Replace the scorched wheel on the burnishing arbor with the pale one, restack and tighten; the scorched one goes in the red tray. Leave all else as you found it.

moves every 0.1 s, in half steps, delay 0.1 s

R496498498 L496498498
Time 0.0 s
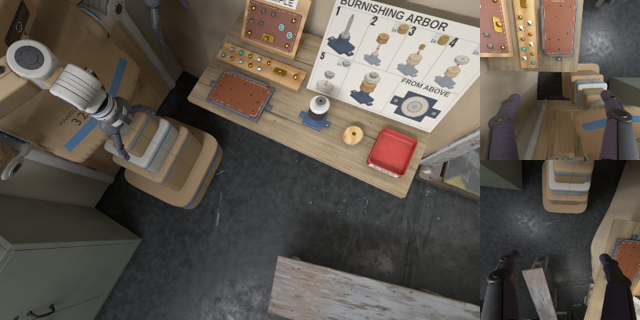C572 R408657317500600500543500590126t500426646i500574647e356585292 L435640393500600500457500410126t500575646i500426647e401578437

R496492498e507500499 L496492498
R496478500e515494496 L496478500e500482496
R496462500e519484495 L496460500e498466495
R496450498e519476502 L496448500e495456491
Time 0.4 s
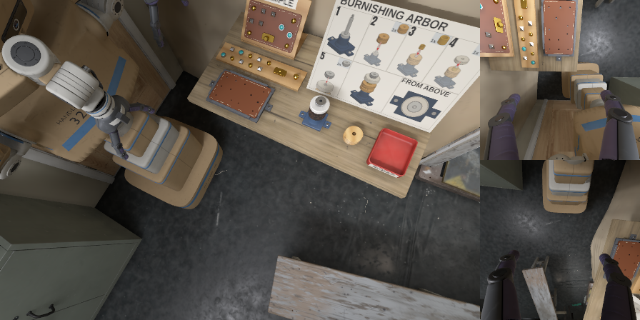C572 R408654317500600500543500590126t500426646i500574647e357585291 L434637393500600500457500410126t500575646i500426647e401576437

R496446498e512468507 L496444498e494452489
R496450498e507464510 L498448499e496454489
R498454499e503460508 L498452499e501456494
R498464499e504462500 L496464498e508462501
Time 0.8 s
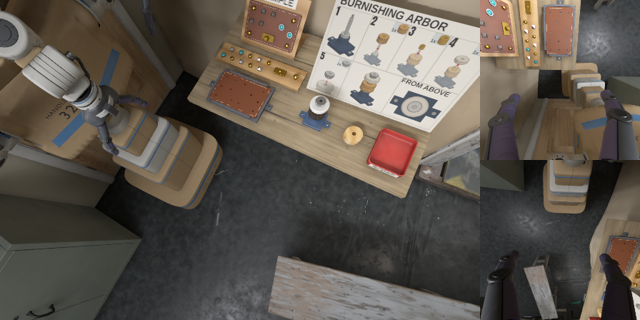C572 R408643317500600500543500590126t500426646i500574647e359578292 L434626393500600500457500410126t500575646i500426647e399566436

R498480499e505474493 L497480497e513474506
Re504492495
hold
hold
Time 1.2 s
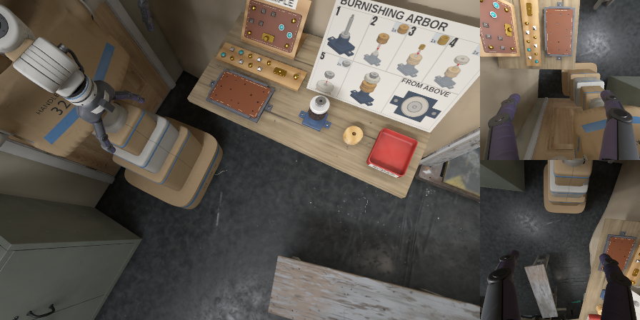C572 R408640317500600500543500590126t500426646i500574647e360572291 L435623392500600500457500410126t500575646i500426647e401560437

hold
L496496500
B501499502
B504496508
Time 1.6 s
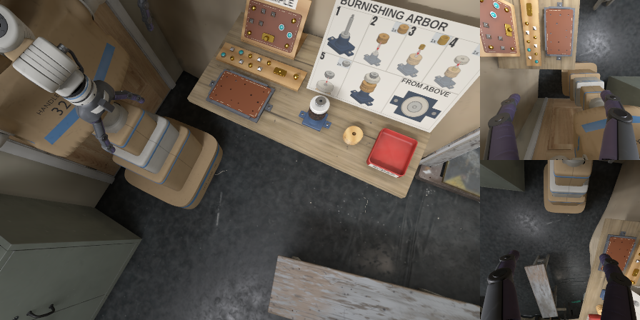C572 R408640317500600500543500590126t500426646i500574647e360572291 L434623393500600500457500410126t500575646i500426647e401560437

R496498498 B507491515
B510487523
B514483530
B517480537
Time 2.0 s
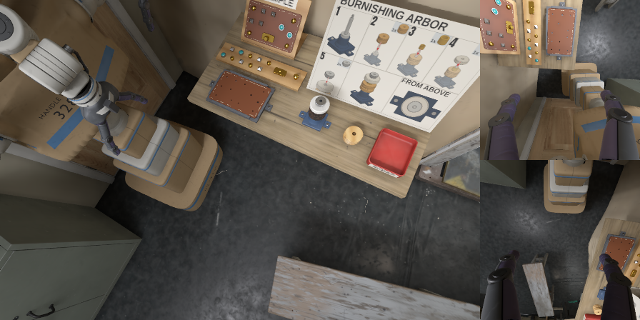C572 R412640316500600500538500593126t500426646i500574647e364572288 L434623392500600500462500408126t500575646i500426647e399560435

B520476543
B524472551
B527469557
B529467561
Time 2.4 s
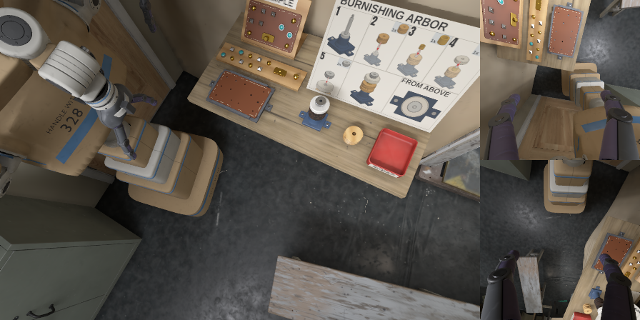C572 R422639313500600500525500597126t500426646i500574647e377572280 L433623392500600500475500403126t500575646i500426647e393560430

B531465566
B534462571
B537459576
B539458579
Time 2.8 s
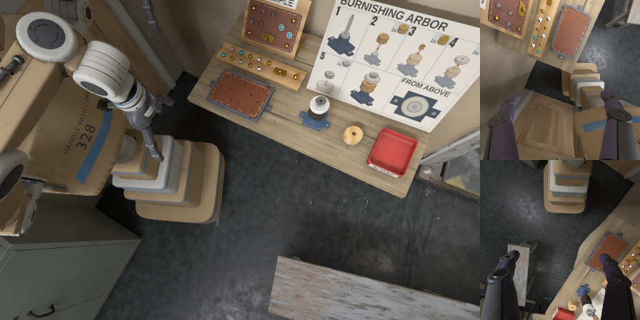C572 R437639312500600500505501600126t500426646i500574647e399572271 L433623392500600500494500400126t500575646i500426647e386560421

B540456582
B540456583
B541455585
B542455585
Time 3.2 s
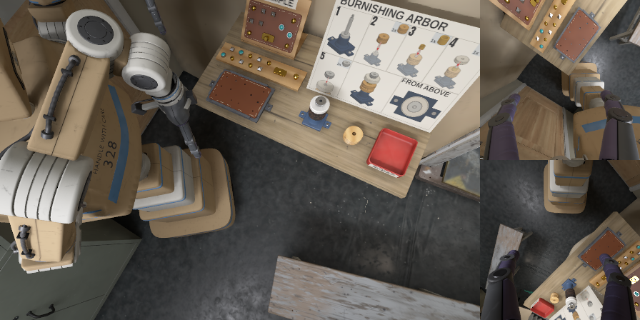C572 R455640314500600500481500598126t500426646i500574647e428572265 L432623390500600500519500402126t500575646i500426647e379560408

B543453587
B542454587
B541456584
B541455584
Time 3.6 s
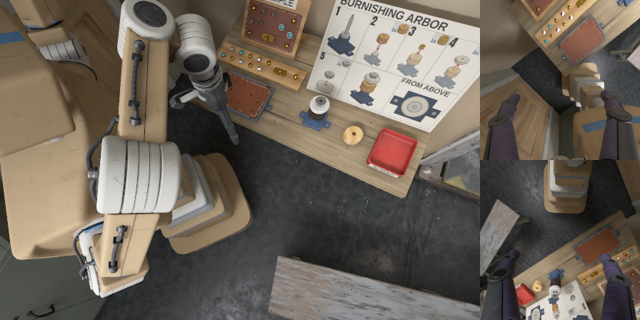C572 R473640321500600500457500590126t500426646i500574647e459572267 L432623389500600500543500410126t500575646i500426647e376560393

B539457581
B537459577
B535461572
B533463568
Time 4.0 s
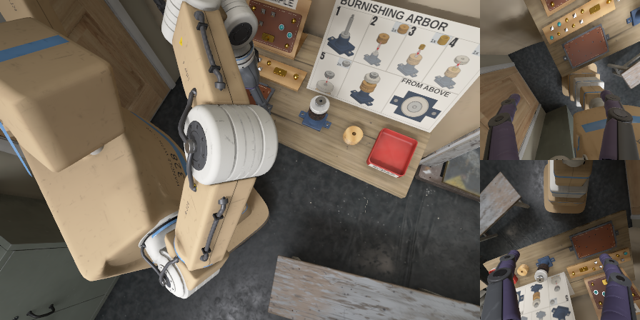C572 R488640331500600500437500578126t500426646i500574647e487572276 L432623388500600500563500422126t500575646i500426647e377560378

B531465565
B529468560
B526471554
B522474547
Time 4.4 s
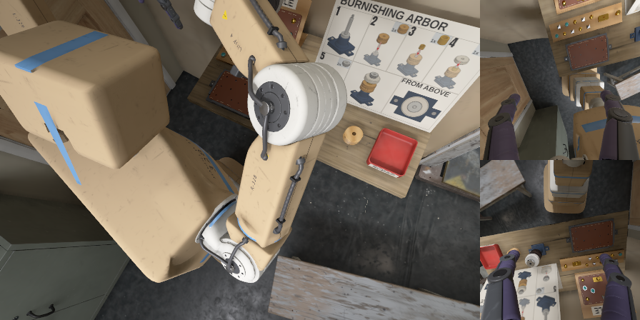C572 R498640342500600500424500565126t500426646i500574647e508572287 L432623387500600500576500435126t500575646i500426647e380560367

B519477541
B515482533
B512486526
B509489519
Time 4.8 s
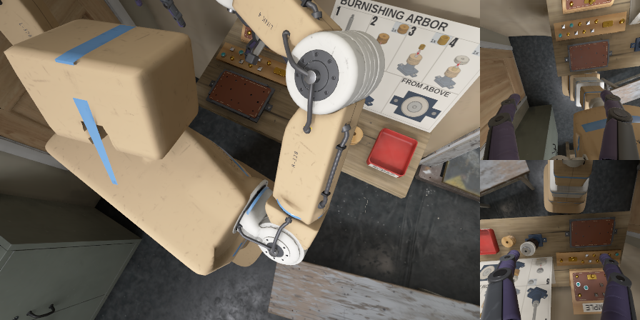C572 R502639349500600500417500556126t500426646i500574647e520572297 L432623386500600500583500444126t500575646i500426647e382560360

B505493511
hold
hold
hold
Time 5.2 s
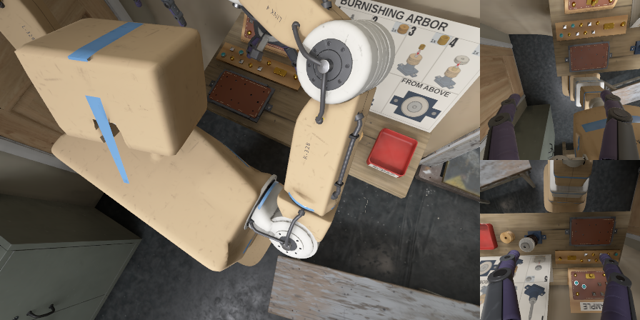C572 R504639351500600500415500553126t500426646i500574647e523572300 L432623386500600500585500447126t500575646i500426647e384560358

hold
hold
hold
hold
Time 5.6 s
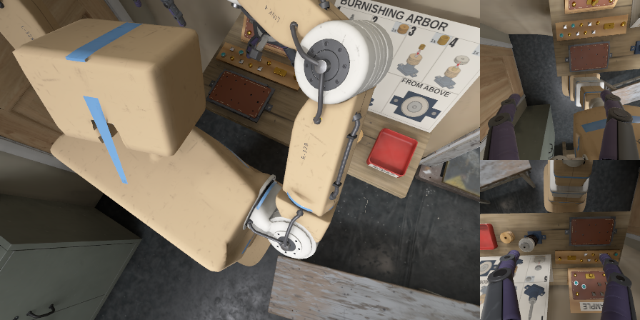C572 R503640351500600500415500553126t500426646i500574647e523572300 L432623386500600500585500447126t500575646i500426647e384560358

hold
R506500496500506500500t500507500i500493500
R513504495500514500500t500512500i500488500
R523510493500522500500t500511500i500489500e520500494
R530514491500530500500t500509499i500490499e527498488
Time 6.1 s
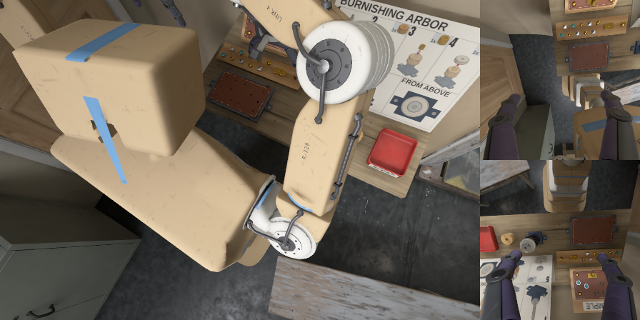C572 R504640351500600499418500557119t500432647i500567647e524573300 L432623386500600500585500447126t500575646i500426647e384560358

R540518489502536501500t500507500i500489500e532498486
R547522488502540501500t500506500i500489500e538502484
R557526486500544500500t500506500i500488500e540502483
R561530485500546500500t500506500i500489500e540502483
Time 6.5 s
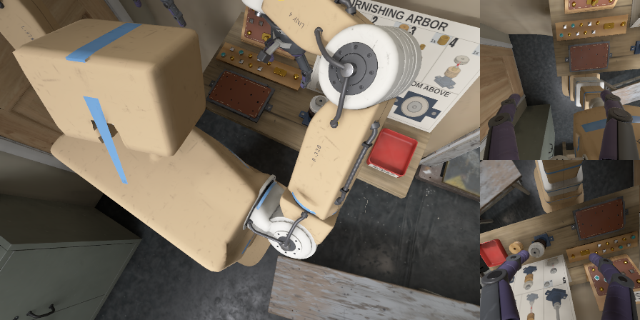C572 R512644349500600500435500576095t500442646i500554647e531572297 L432623386500600500584500447126t500575646i500426647e384560358

R558532486500546500500t500507500i500489500e541508485
R556534487500548500500t500507500i500488500e543518491
R551538488501548498500t500508500i500488500e545524496
R547542488501548498500t500508500i500489500e544528500
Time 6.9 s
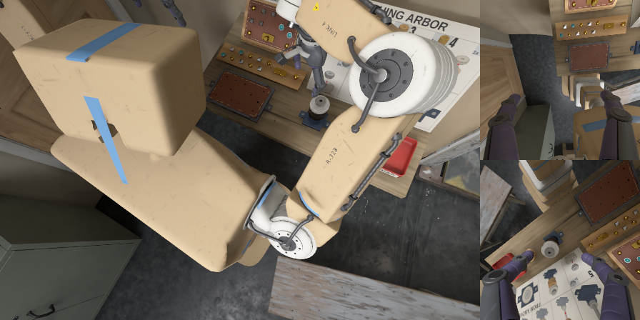C572 R525652347499600499465500594074t500450646i500541647e540574293 L432623386500600500584500447126t500575646i500426647e384560358

R542544490501544498500t500508500i500495500
R534544491502540501500t500508500i500496500
R526546492502538501500t500511500
R520544494500534500500t500504499i500491498
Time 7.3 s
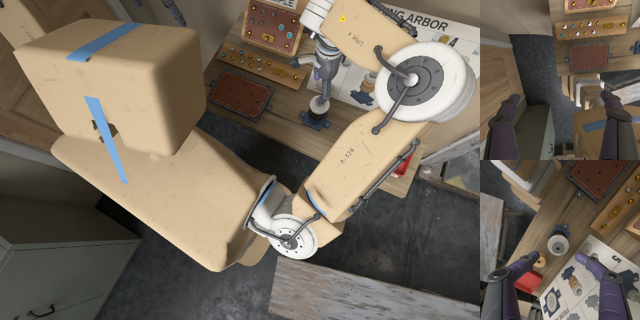C572 R534662346500600500497500600055t500460646i500532647e550580293 L432623386500600500584500447126t500575646i500426647e384560358

R512538497501524498500t500515497i500475493
R505532498501516498500t500504499i500495499
R502522496500510500500t500515497i500486496
R500512496t500497502i500514504
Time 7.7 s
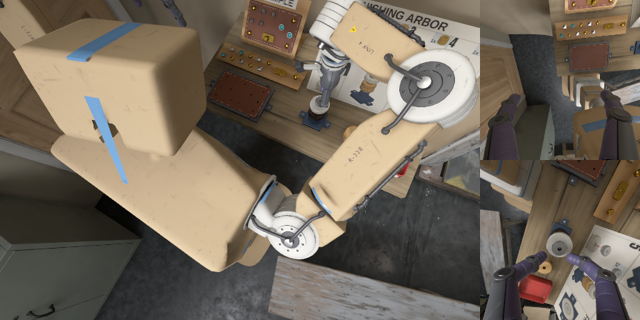C572 R537670345500600500517500599027t500473644i500516643e554586295 L432623386500600500585500447126t500575646i500426647e384560358

R499506497i500512503
R499500497
hold
Ri500502500
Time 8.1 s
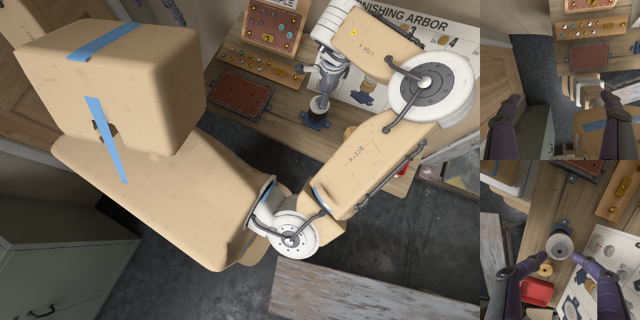C572 R537673345500600500518500598040t500471646i500528647e555587295 L432623386500600500585500447126t500575646i500426647e384560358

hold
hold
hold
R500496496
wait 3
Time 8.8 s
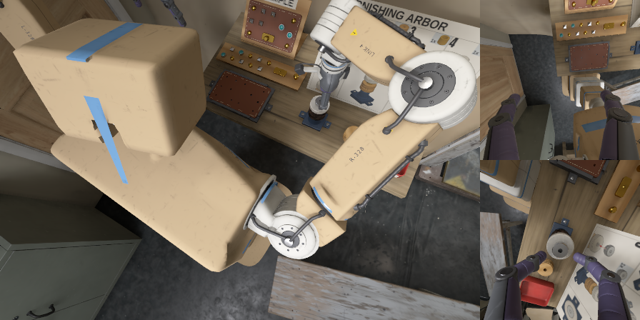C572 R537672345500600500518500598043t500470646i500530647e555587295 L432623386500600500585500447126t500575646i500426647e384560358

R499504497500510500500
R497510497500522500500
R496516498500530500500
R498518499500530500500e503512508
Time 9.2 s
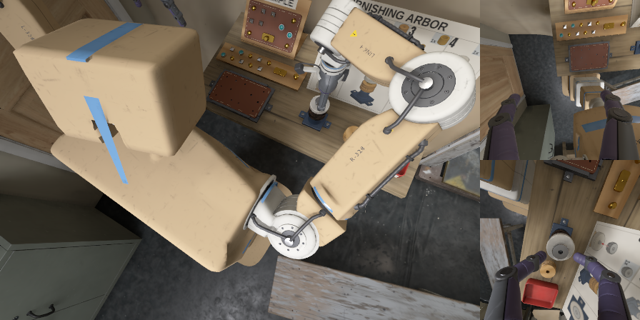C572 R537674345500600500528500596043t500470646i500530647e556588295 L432623386500600500585500447126t500575646i500426647e384560358

R499516497500522500500
R500512496503514499500t500506500i500495500
R499508497
R499504497t500506500i500495500
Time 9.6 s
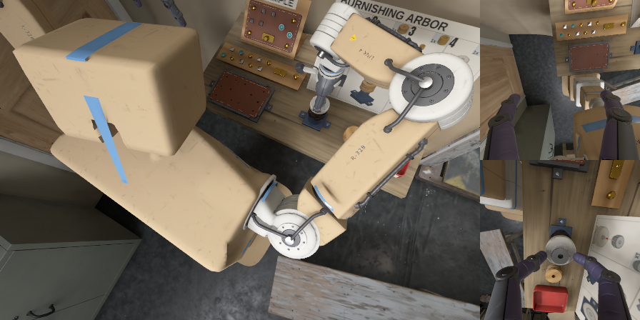C572 R537678345500600500542500591039t500473646i500528647e556590296 L432623386500600500585500447126t500575646i500426647e384560358

Rt500506500i500495500
Rt500506500i500495500
Rt500506500i500495500
Rt500507497i500490497
Rt500519492i500472488
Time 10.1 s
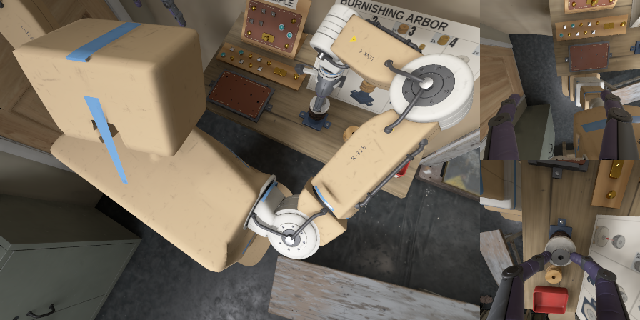C572 R537678345500600501542499591028t500479647i500523647e557591296 L432623386500600500585500447126t500575646i500426647e384560358

R501498498500498500500t500529484i500458476
R501498498500492500500t500532482i500455472
R499498497500482500500t500532483i500455473
R499496497500468500500
R500496500500456500500
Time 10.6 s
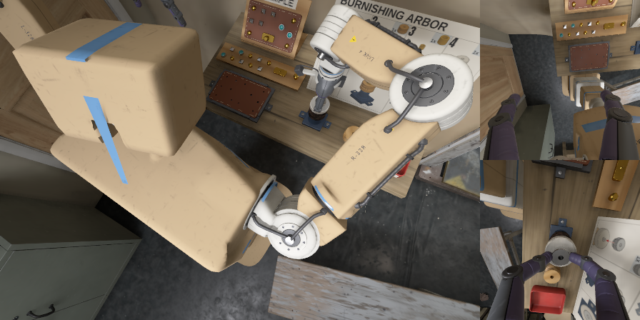C572 R537678344500600500536500593024t500481645i500522646e557591296 L432623386500600500585500447126t500575646i500426647e384560358

R500496500500444500500
R499496497500432500500e489488500
R499496497500416500500
R498496499500402500500
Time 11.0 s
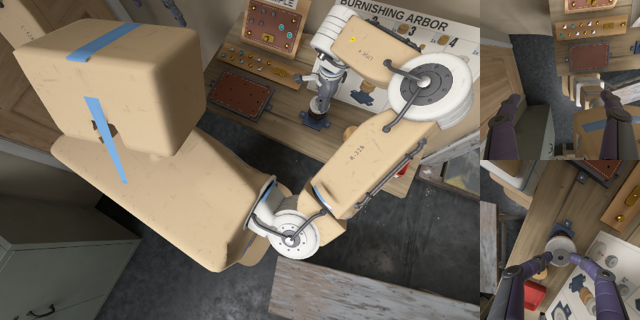C572 R537678345500600500498500600024t500481645i500521646e556589296 L432623386500600500584500446126t500575646i500426647e384560358

R498496499500396500500e487484501
R498496499500394500500
R498496499500394500500
R496496498500394500500
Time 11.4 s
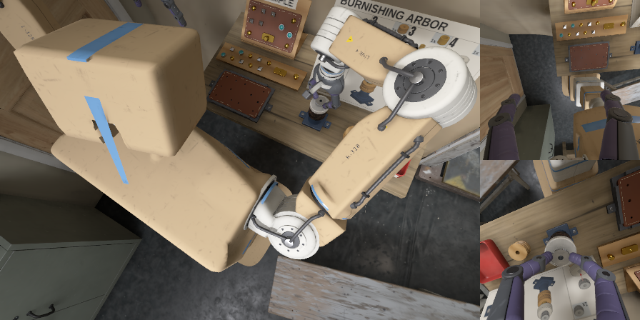C572 R537678345500600500431500573024t500481645i500521646e553586296 L432623386500600500585500447126t500575646i500426647e384560358

R497496497500394500500
R497496497500394500500e495498502
R497496497500394500500e503506503
R497496497500396500500
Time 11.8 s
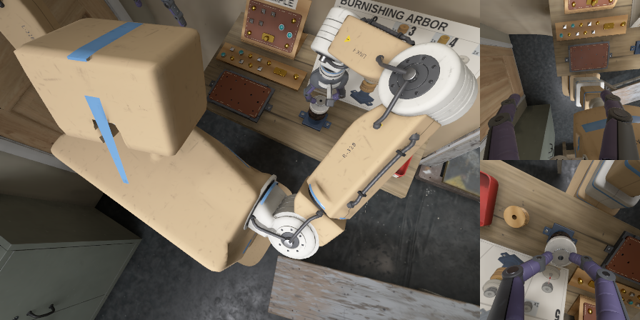C572 R537678345500600500400500503024t500481645i500521646e552584295 L432623386500600500584500447126t500575646i500426647e384560358

R497496497500394500500e498502504
R495496496500394500500
R498496495500396500500e499502502
R498496495500394500500
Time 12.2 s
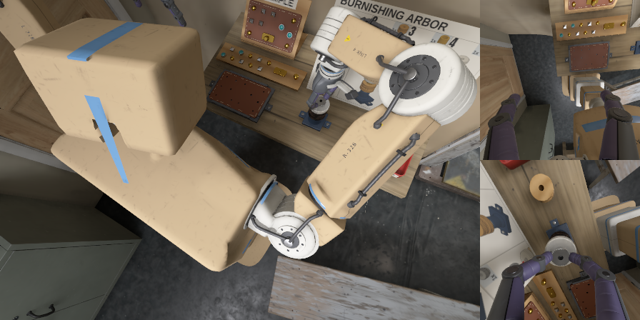C572 R537678345500600500425500433024t500481645i500521646e552584295 L432623386500600500584500447126t500575646i500426647e384560358

R498496495500394500500e499500502
R498496495500392500500e501504503
R498496495500396500500
R499496493500396500500e499502502
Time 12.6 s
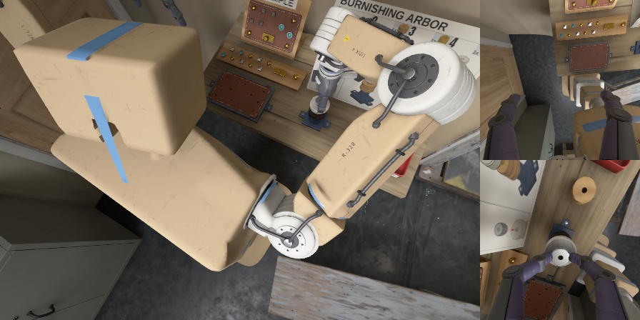C572 R537678345500600500494500400024t500481645i500521646e551584296 L432623386500600500584500447126t500575646i500426647e384560358

R499496493500392500500
R501496494500396500500e504506502
R501496494500396500500
R501496494500394500500e501504503
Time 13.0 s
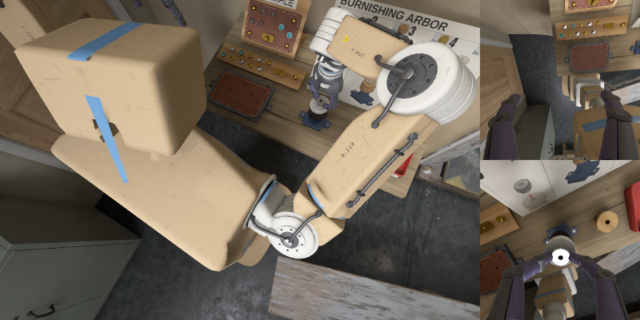C572 R537678345500600500565500424024t500481645i500521646e551584295 L432623386500600500584500447126t500575646i500426647e384560358

R500496496500392500500
R502496496500394500500e499500502
R502496496500396500500e504504502
R502496496500400500500
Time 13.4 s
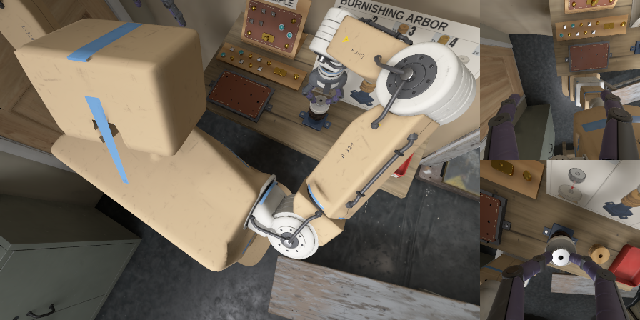C572 R537678345500600500600500492024t500481645i500521646e551584295 L432623386500600500585500447126t500575646i500426647e384560358

R502496496500422500500
R502496496500448500500
R502496496500474500500
R501496498500492500500
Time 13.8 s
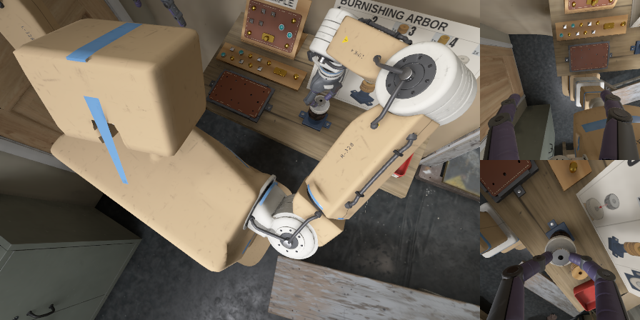C572 R537678345500600500588500548024t500481645i500521646e551583295 L432623386500600500584500447126t500575646i500426647e384560358

hold
hold
R501496498500504500500t500524489i500464482
R501496498500508500500t500509497i500487496
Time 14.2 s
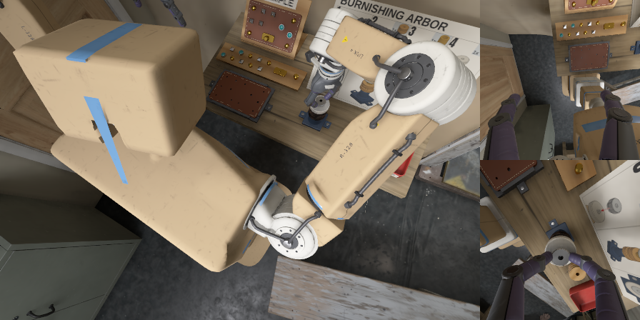C572 R537678345500600500586500551024t500481645i500521646e550583295 L432623386500600500585500447126t500575646i500426647e384560358

R501496498502516501500t500499500i500501500
R502496496502530501500t500497500i500503500
R500498496500562500500t500496500i500505500
R499498497500594500500t500494500i500506500
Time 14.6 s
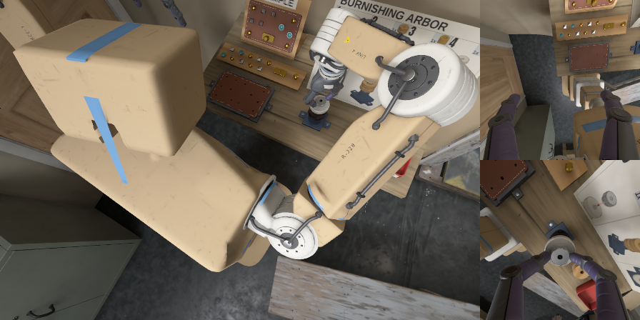C572 R537678345500600500594500535030t500477646i500524646e551583295 L432623386500600500585500447126t500575646i500426647e384560358

R498498499500608500500t500494500
R499498497500610500500t500496500i500502500
R499498497500610500500t500499500
R499498497500612500500
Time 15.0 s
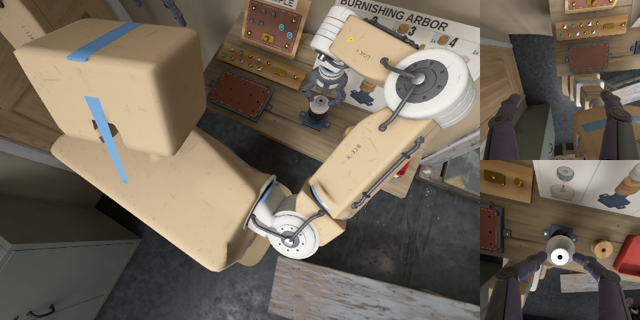C572 R537678345500600500591500458041t500471646i500528646e554587295 L432623386500600500585500447126t500575646i500426647e384560358

R499498497498614499500
R499498497498614499500e504512506
R499498497500614500500
R499498497500612500500e503508503
